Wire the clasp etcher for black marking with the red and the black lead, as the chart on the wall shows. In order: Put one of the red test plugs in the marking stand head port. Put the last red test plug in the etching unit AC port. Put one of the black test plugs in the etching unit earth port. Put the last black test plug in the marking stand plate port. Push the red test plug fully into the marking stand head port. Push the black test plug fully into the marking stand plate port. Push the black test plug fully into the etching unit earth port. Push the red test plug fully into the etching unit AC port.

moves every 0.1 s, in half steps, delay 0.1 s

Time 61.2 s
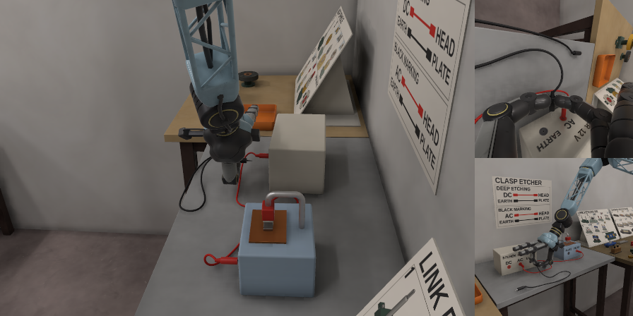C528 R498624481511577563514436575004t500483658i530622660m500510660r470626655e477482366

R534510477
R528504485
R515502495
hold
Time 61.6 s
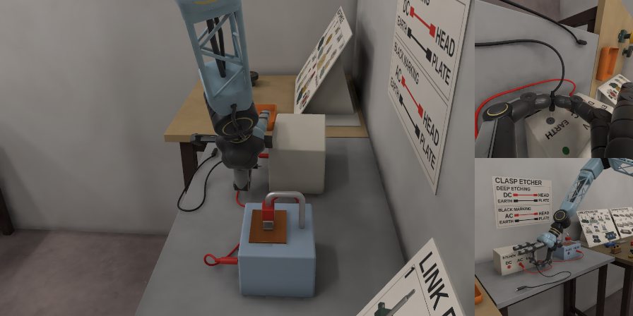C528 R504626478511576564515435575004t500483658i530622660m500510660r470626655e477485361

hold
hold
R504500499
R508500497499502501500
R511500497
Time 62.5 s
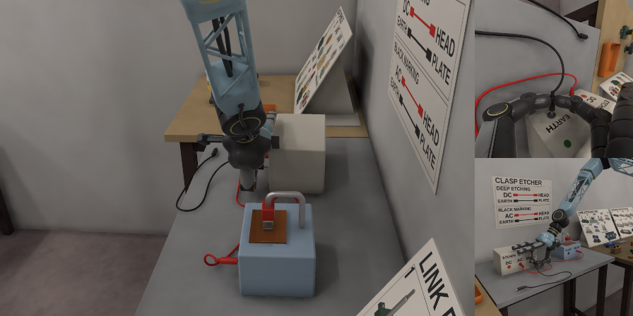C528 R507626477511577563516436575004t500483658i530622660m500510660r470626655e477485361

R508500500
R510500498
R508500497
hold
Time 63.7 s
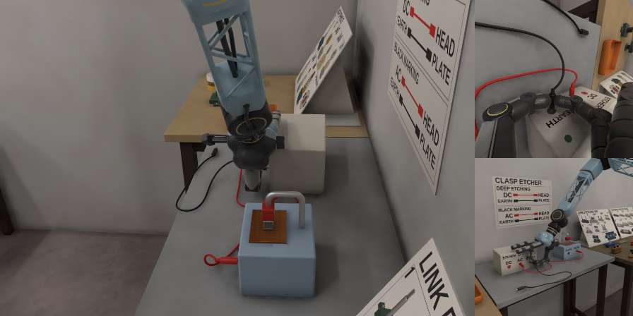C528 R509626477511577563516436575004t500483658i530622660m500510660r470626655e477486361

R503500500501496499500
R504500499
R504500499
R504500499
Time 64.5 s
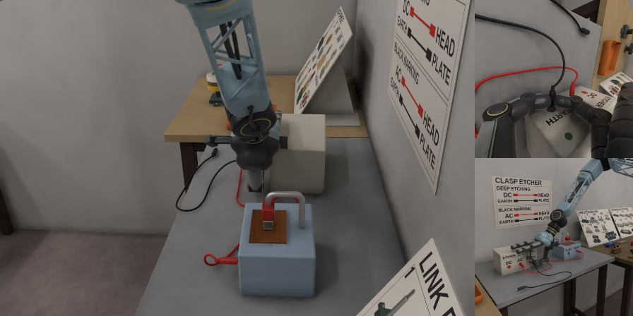C528 R510626476510576564514436575004t500483658i530622660m500510660r470626655e478487360

hold
hold
R499500501
R496500501
R493500502
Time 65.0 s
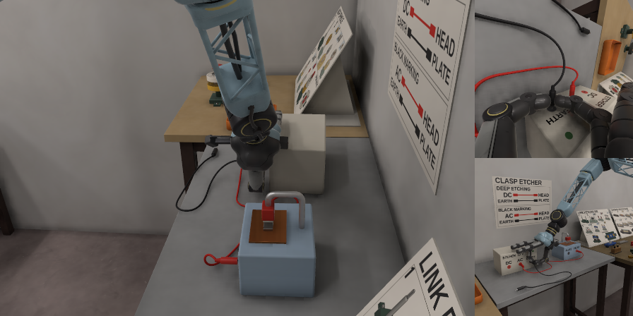C528 R510626476510576564514435575004t500483658i530622660m500510660r470626655e478487360

R492498500
R492498500
R493500502
hold
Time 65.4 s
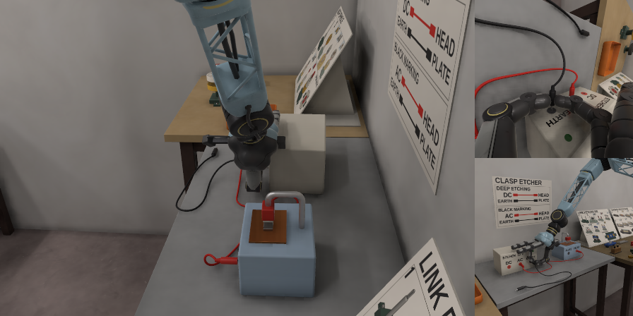C528 R509626476510576564514435575004t500483658i530622660m500510660r470626655e477487360

R499500501
hold
hold
R500500500500498503500
R500500500500496506500
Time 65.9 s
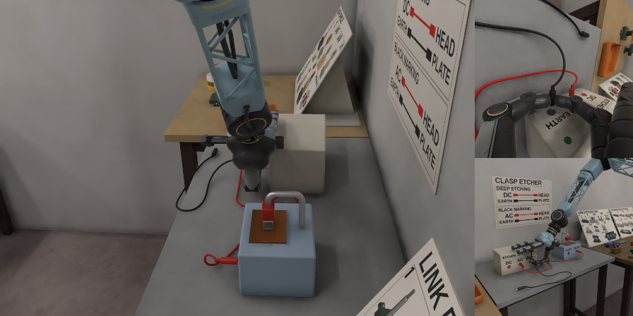C528 R508626477510576564514436575004t500483658i530622660m500510660r470626655e478487360

R503500500
R504502499
R506500500
R507500498
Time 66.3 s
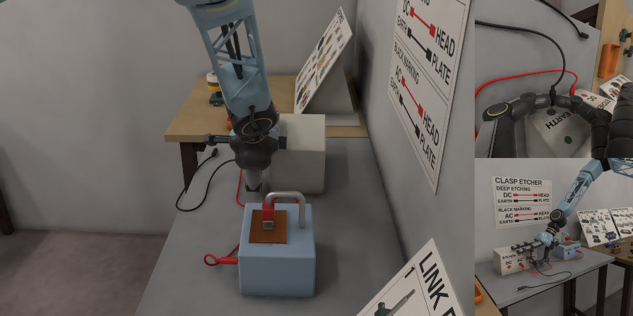C528 R509626477507577564514436575004t500483658i530622660m500510660r470626655e478488359

R507500498
R506500500
R507500498
R507500498
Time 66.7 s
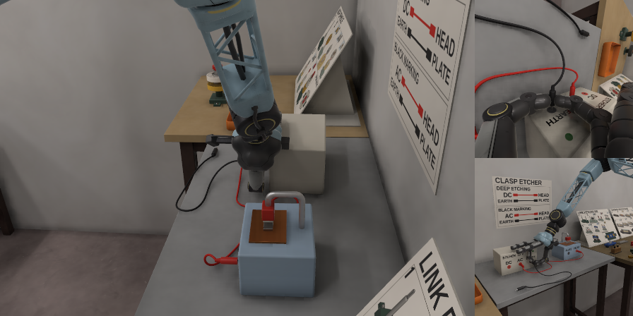C528 R510626477507577564514436575004t500483658i530622660m500510660r470626655e478488359

R507500498
R506500500
hold
hold
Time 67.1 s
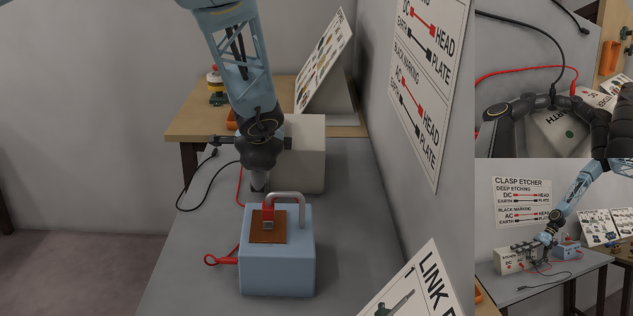C528 R511626476507577564514436575004t500483658i530622660m500510660r470626655e478489359

R501498499
hold
R500500500t500502499i500504497m500497498
Rt500501500i500501499m500499500
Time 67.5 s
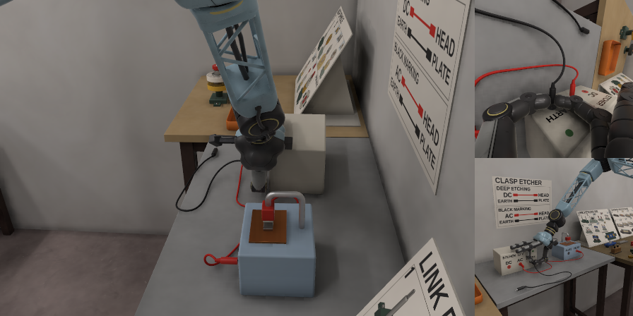C528 R512626476507577564514436575004t500483658i530622660m500510660r470626655e478489359

R497500500t500499500i500499501m500501500
hold
R497500500t500498500m500502500
hold
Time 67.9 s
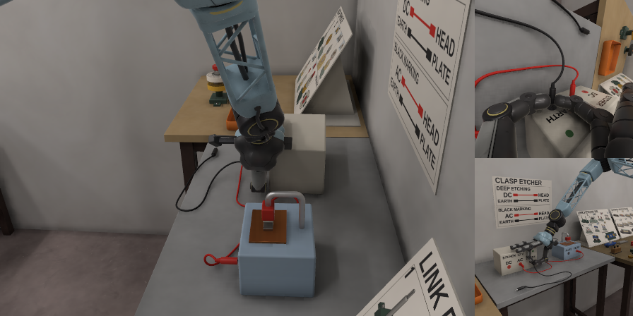C528 R511626476507577564514436575006t500482658i530622659m500511660r470626655e478489359

Rt500499500i500501499m500503500r500499501
Rt500501500i500502498m500503500
Rt500502500i500503497
Rr500499501
Ri500504496
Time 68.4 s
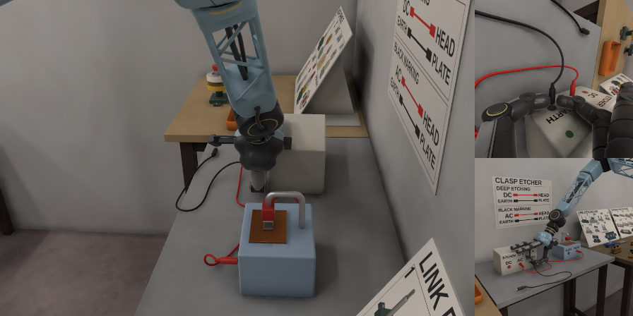C528 R511626476507577564514436575009t500482658i530621660m500515660r470625656e478489359

Ri500505496
R496500501
R493500502i500503497
R492500503
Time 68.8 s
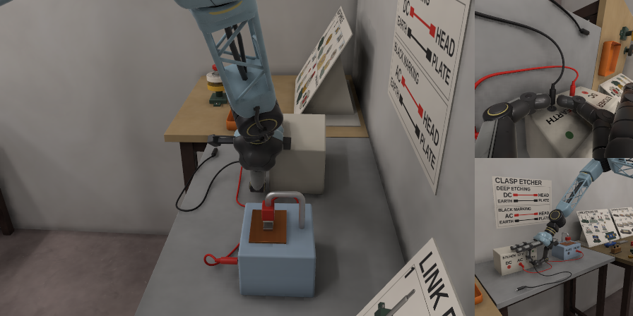C528 R510626476507577564514436575009t500483658i530625657m500515660r470625657e478488359

R490500502
R489500503
R489500503
R489502503
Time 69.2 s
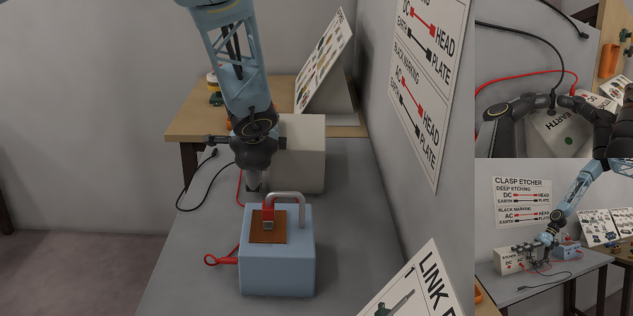C528 R508626477507577564514436575009t500483658i530625657m500515660r470625657e478488360

R492502503
hold
R497500500
hold
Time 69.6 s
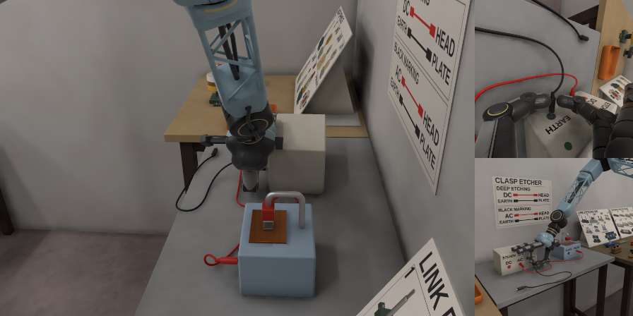C528 R507626477507577564514436575009t500483658i530625657m500515660r470625657e478488360

hold
Rt500502500m500498500
R499498499t500505500m500495500
Rm500495500
Rt500505500m500495500
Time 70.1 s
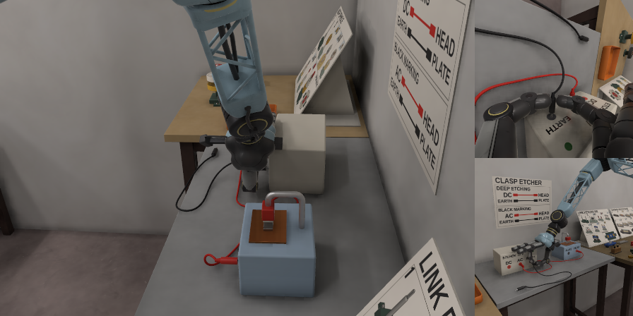C528 R507626477507577564514436575005t500485658i530625657m500513661r470625657e478487360

Rt500502498i500499501m500495497r500499501
Rt500508494i500494505m500486491r500496503
Rt500513490i500493506m500479485r500492506
R500500500500502497500t500515490i500492506m500477484r500492506
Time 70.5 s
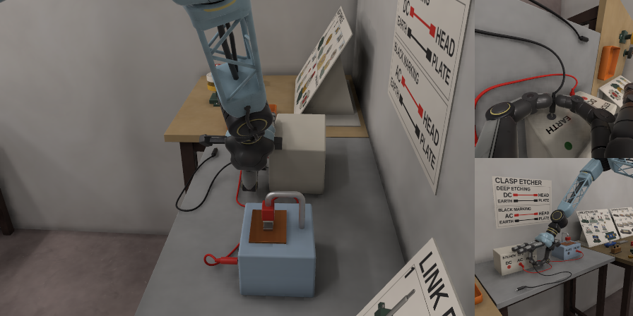C528 R507626477507577564514436575004t500485659i530622659m500512661r470622659e478487360

Rt500516489i500492506m500476484r500492506
Ri500492506r500492506
R499498499i500492505r500492505
Ri500492505r500492505
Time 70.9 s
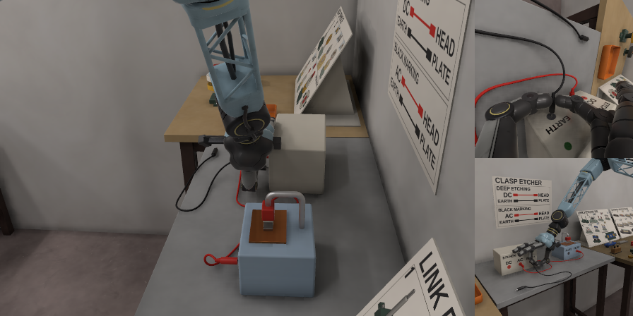C528 R507626477509576564514436575003t500485660i530612666m500511661r470614665e478487360

Ri500492505r500492505
Ri500492505r500492505
R501500499i500492505r500492505
Rt500517488i500492504m500477485r500492505
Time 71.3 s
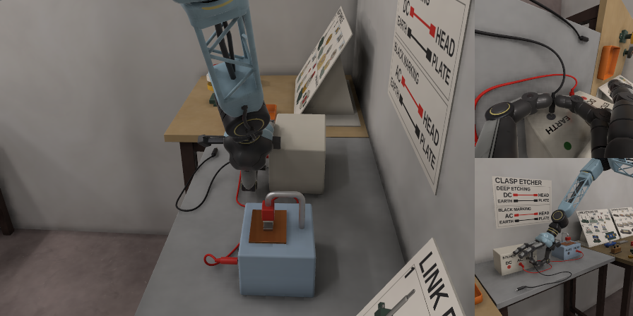C528 R506626477509576564514436575003t500485660i530603672m500511660r470606670e478487360

Rr500491504
R501500499500502500500
Ri500497501r500493503
hold
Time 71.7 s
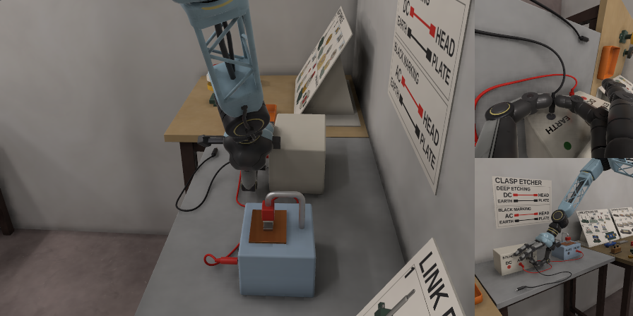C528 R506626477509576564513435575003t500485660i530596676m500511660r470599674e478487360

Ri500509496r500508496
Ri500514493r500514492
Ri500514492
Ri500513491r500513491
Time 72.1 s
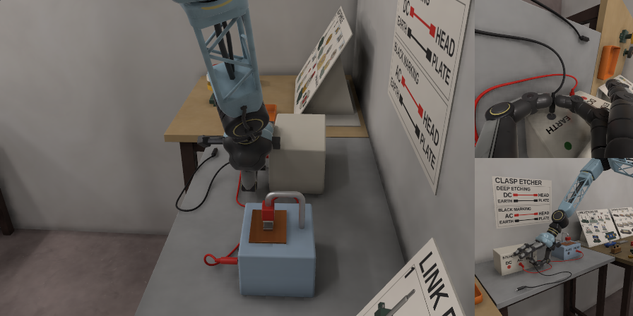C528 R506626477509576564514436575003t500485660i530607670m500511660r470608669e478487360

Ri500513491r500513491
Ri500513490r500513490
Ri500511491r500512490
Ri500508493
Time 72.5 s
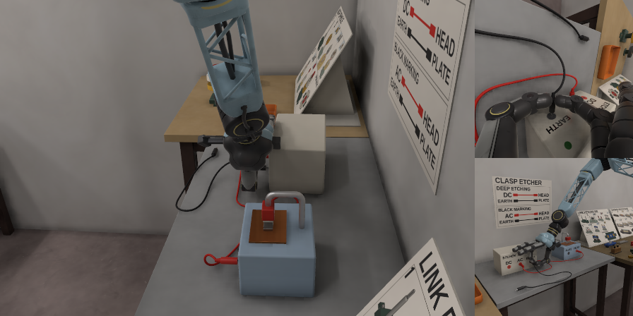C528 R506626477509576564514436575003t500485660i530621660m500511660r470623658e478487360

hold
hold
R501500499500498500500
R503500497500496500500
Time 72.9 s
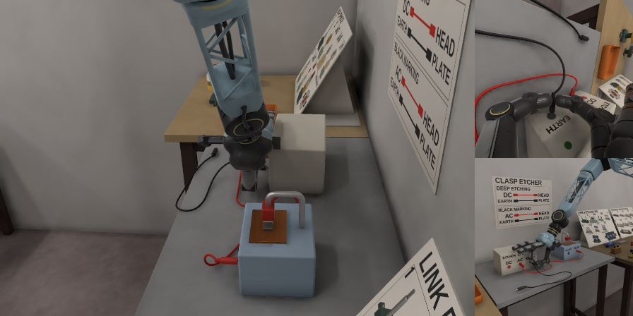C528 R506626477509576564514436575003t500485660i530626656m500511660r470627654e478487360

R504498496
R506498497
R510500498
R510500498
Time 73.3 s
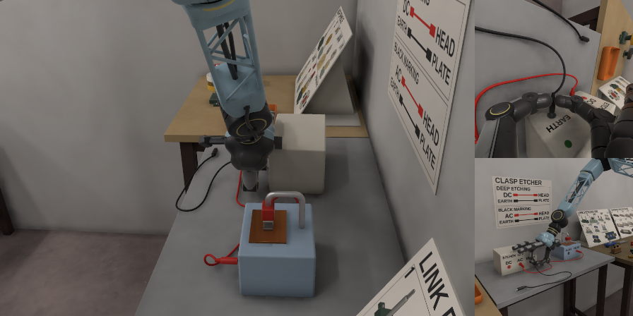C528 R507626477508576564513436575003t500485660i530626656m500511660r470627654e478487359

R510500498
R510500498
R511500497
hold
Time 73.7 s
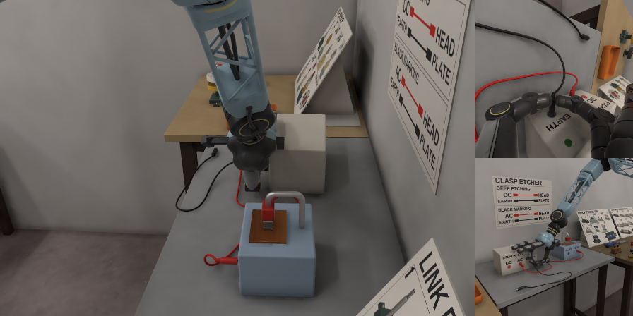C528 R508626476508577564513436575003t500485660i530626656m500511660r470627654e478488359

hold
hold
R508500500
R510500498
R513500498
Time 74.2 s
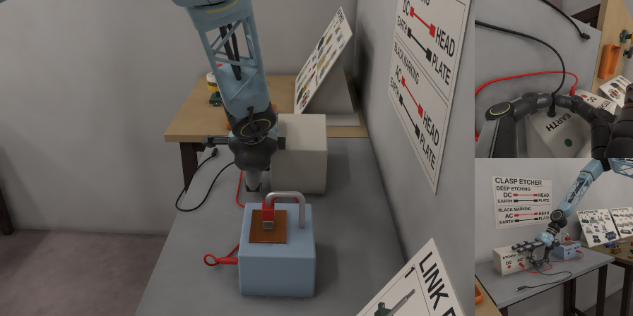C528 R509626476508577564513436575003t500485660i530626656m500511660r470627654e478488359

R513500498
R511498500
R511498500
hold
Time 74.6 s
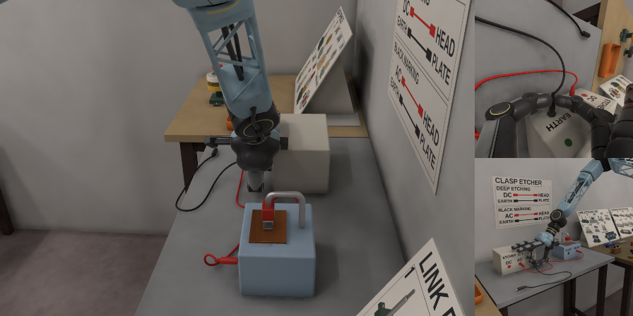C528 R510626476508577564513436576003t500485660i530626656m500511660r470627654e478488358

hold
R507500501
hold
Rt500513491m500482489r500499501
Rt500505497m500493497
R504500501t500499500m500500501r500501500
Rm500501500r500501499
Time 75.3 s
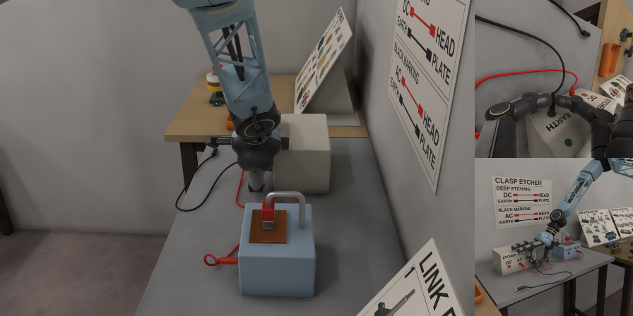C528 R510626476508577564513436575003t500484660i530626656m500511661r470627655e478488358

Rt500499500
Rt500498500m500502499r500499500
Rt500496500m500504500
Rt500493499m500507500r500499501
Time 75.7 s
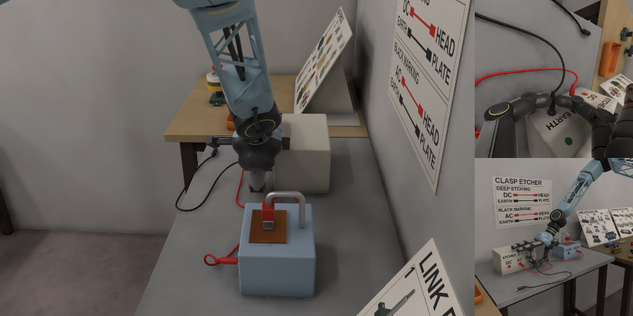C528 R511626476508576564513436575007t500482659i530626656m500513660r470625655e478488358

Rt500489500i500499501m500509500
Rt500490499m500509500r500500501
Rt500495499m500506500
Rt500500499
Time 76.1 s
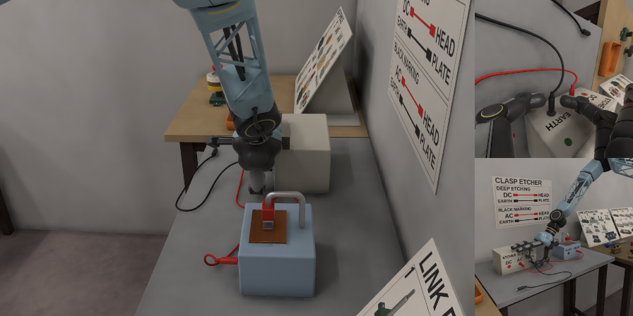C528 R511626476508576564513436575027t500473659i530625656m500523660r470626655e478488358

hold
R498492493t500503500m500499500r500499501
R497476480t500502500
R495466476497496497500
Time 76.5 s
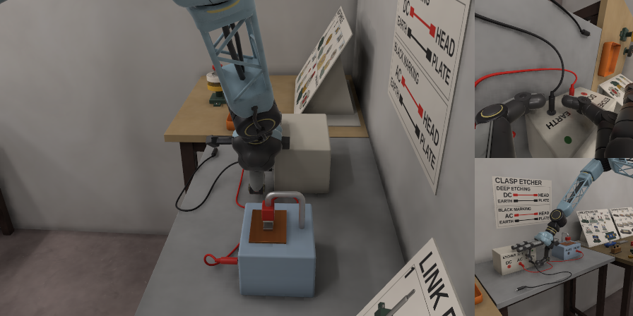C528 R510624474508576564513436575025t500475658i530625656m500523660r470625657e476486357

R494474483490490490500
R490486499484484485500
R487488510481480482500
R483488517478478482500
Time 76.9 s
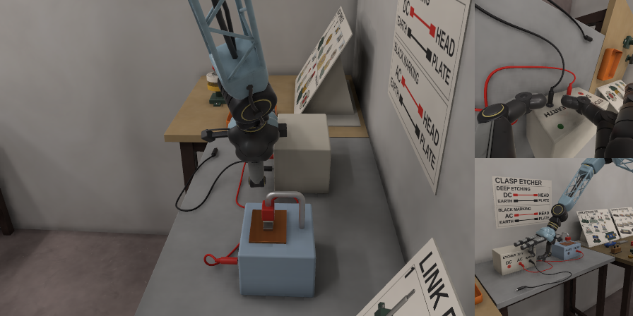C528 R508620473509581557498443582024t500475658i530625657m500522660r470625657e473474366

R481490523478476482500
R478492529478476482500
R478494529478476482500
R477494533479474485500
